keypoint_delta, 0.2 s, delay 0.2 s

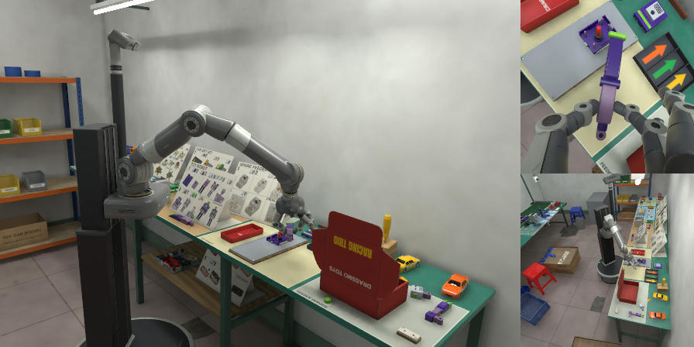R 139 607 1492, 8 94 34, 99 -10 4, 20, tips 0 -24 175, 30 95 176, 0 18 177, -30 95 176. Base. Camera 1558, 1 24 97, 100 -3 0

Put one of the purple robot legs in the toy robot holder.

R503498515489497498457500511t500523491i500500500m500467483r500500500 B500500500
